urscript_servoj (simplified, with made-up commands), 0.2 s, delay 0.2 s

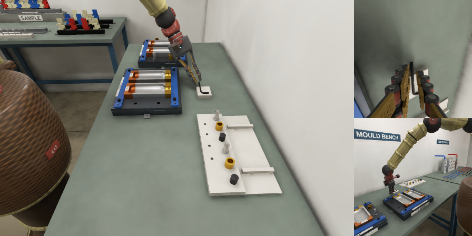R joints -46 41 36 62 -53 42 -5, 647 424 51, 51 -24 -83, 86 10 50, 12. Torso joints 320. Camera 629 -334 481, -7 74 -67, 100 9 -1
servoj([-0.7984, 0.7140, 0.6300, 1.0802, -0.9194, 0.7269, -0.0934])
rq_move(231)
set_torso([0.320])

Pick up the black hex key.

servoj([-0.8073, 0.7322, 0.6216, 1.0647, -0.9109, 0.7351, -0.0949])
